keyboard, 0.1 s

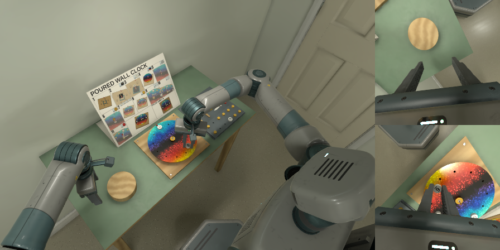R 78 911 543, 1 100 0, -99 1 11, 22. L -261 825 289, 0 100 0, 36 0 -93, 80. Base. Camera 980, 7 81 58, 100 -8 0

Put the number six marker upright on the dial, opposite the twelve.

R> a1 f3 s1 x11
